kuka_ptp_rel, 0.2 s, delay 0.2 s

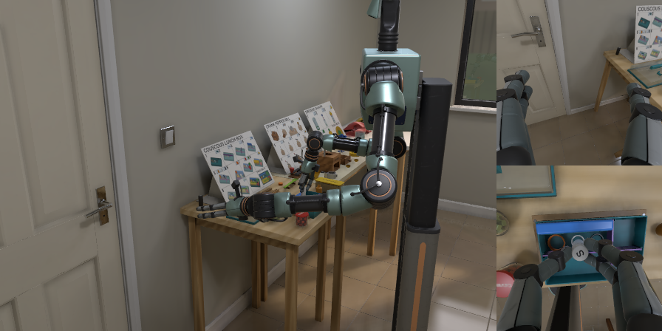R joints -21 2 118 -6 -85 111, 344 -274 952, 20 -14 -97, -35 -94 6, 13, tips 0 -16 145, 12 14 146, -12 13 147. L joints -6 36 88 105 -39 9, 560 313 1082, 75 -58 -32, -62 -78 -4, 126, tips 0 75 145, 12 -74 147, -12 -74 147. Torso joints 934. Base. Camera 161 1643 1661, 21 -93 -30, -98 -22 -1

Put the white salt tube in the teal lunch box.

R: PTP_REL {A1 0.38, A2 -0.36, A3 -3.32, A4 -0.40, A5 2.70, A6 0.20}
R: GRIP(0.0)
